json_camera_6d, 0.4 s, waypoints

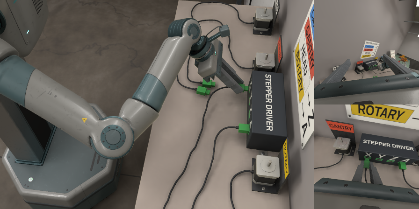R 247 -58 1052, 68 52 52, -16 80 -58, 21. L 161 -545 1069, 52 71 -47, -77 15 -62, 128. Camera 870, -3 -60 -80
{"right": {"position": [0.247, -0.058, 1.052], "rotation": [0.719, -0.311, -0.622, -0.161, 0.796, -0.584], "gripper": 0.021}, "left": {"position": [0.161, -0.545, 1.069], "rotation": [0.374, -0.683, -0.627, -0.766, 0.154, -0.625], "gripper": 0.128}}

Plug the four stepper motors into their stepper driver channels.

{"right": {"position": [0.266, -0.056, 1.048], "rotation": [0.719, -0.311, -0.622, -0.161, 0.796, -0.584], "gripper": 0.000}, "left": {"position": [0.160, -0.545, 1.069], "rotation": [0.373, -0.683, -0.628, -0.766, 0.155, -0.624], "gripper": 0.128}}
